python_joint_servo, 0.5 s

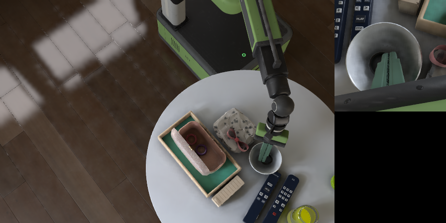R joints 30 93 -16 -62 31, 656 -417 38, 29 -44 -85, -84 -54 0, 1. Torso joints 305. Camera 744 -854 1616, -28 17 -95, 63 78 -5
arm.servo_j([0.517, 0.093, -0.280, -1.081, 0.549])
arm.gripper.move(0.001)
torso.move(0.305)

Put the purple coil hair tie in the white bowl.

arm.servo_j([0.539, 0.120, -0.198, -1.189, 0.495])
arm.gripper.move(0.017)
